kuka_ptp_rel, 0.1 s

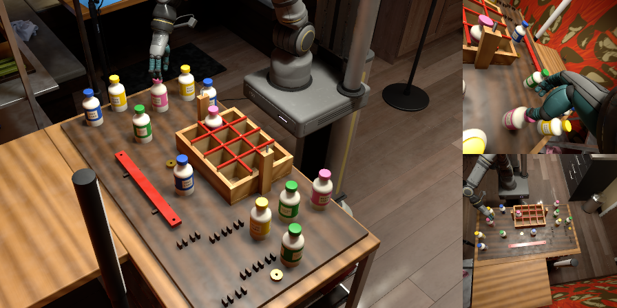R joints -11 16 -51 109 56 61 -100, 446 -138 163, 0 0 -100, 83 55 0, 36, tips 12 15 105, 20 64 105, 6 64 106. Torso joints 523. Base. Camera 992 979 977, -43 -59 -68, -81 58 0

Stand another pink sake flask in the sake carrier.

PTP_REL {A1 0.57, A2 0.62, A3 0.25, A4 0.02, A5 0.75, A6 -0.12, A7 -0.70}
GRIP(35.8)
